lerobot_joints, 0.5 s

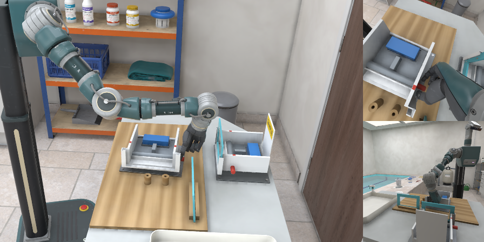R joints 40 37 -14 55 47 -107 -70, 496 -416 60, -45 -34 -82, 28 82 -50, 16, tips 15 25 124, 15 69 126, 6 43 73, -10 39 64, -21 39 59. Torso joints 812. Base. Camera 190 -1514 874, 23 83 -51, 97 -24 5
{"j1.pos": 40.3, "j2.pos": 36.7, "j3.pos": -13.6, "j4.pos": 54.5, "j5.pos": 47.3, "j6.pos": -107.2, "j7.pos": -70.2, "grip.pos": 17, "thumb_x.pos": 15.1, "thumb_y.pos": 24.8, "thumb_z.pos": 124.2, "index_x.pos": 15.0, "index_y.pos": 69.1, "index_z.pos": 125.7, "middle_x.pos": 6.0, "middle_y.pos": 43.2, "middle_z.pos": 73.3, "ring_x.pos": -10.1, "ring_y.pos": 39.5, "ring_z.pos": 64.4, "little_x.pos": -21.5, "little_y.pos": 39.1, "little_z.pos": 58.5, "t1.pos": 812.0, "forward.pos": 0.0, "left.pos": 0.0, "turn_left.pos": 0.0}

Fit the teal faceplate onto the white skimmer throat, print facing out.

{"j1.pos": 43.8, "j2.pos": 38.0, "j3.pos": -14.4, "j4.pos": 57.7, "j5.pos": 49.1, "j6.pos": -112.5, "j7.pos": -67.4, "grip.pos": 17, "thumb_x.pos": 14.6, "thumb_y.pos": 24.9, "thumb_z.pos": 124.2, "index_x.pos": 14.8, "index_y.pos": 68.7, "index_z.pos": 125.7, "middle_x.pos": 5.9, "middle_y.pos": 43.5, "middle_z.pos": 73.8, "ring_x.pos": -10.1, "ring_y.pos": 40.4, "ring_z.pos": 65.4, "little_x.pos": -21.1, "little_y.pos": 39.2, "little_z.pos": 58.9, "t1.pos": 811.9, "forward.pos": 0.2, "left.pos": 0.0, "turn_left.pos": 0.0}
